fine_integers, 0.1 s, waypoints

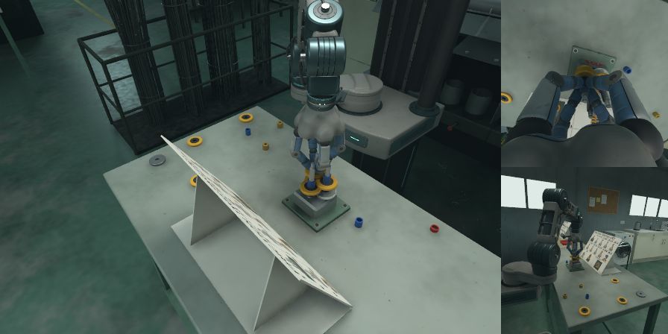R 431 178 980, 0 0 -100, 50 87 0, 13, tips 0 -15 157, 16 0 156, 0 16 157, -16 0 157. Base. Camera 894 598 1503, -41 -64 -65, -80 59 -6
43144,17813,97986,8094,30354,61,1281,0,-1532,15683,1630,0,15622,0,1648,15717,-1577,0,15658,0,0,0

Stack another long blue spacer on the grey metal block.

43141,17814,98117,8092,30360,63,80,0,-1631,15682,1729,0,15621,0,1551,15718,-1479,0,15658,11,2,-2
